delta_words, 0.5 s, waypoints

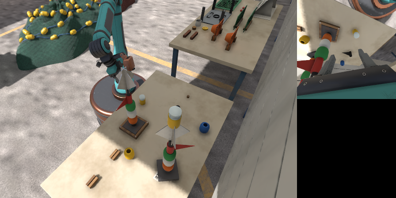R -173 673 746, 38 92 -3, 5 1 100, 72. Camera 981, -3 75 66, 100 4 0

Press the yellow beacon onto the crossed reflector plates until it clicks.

R right 69 down 191 away 60 tipaway 1 ccw 29 tipleft 1
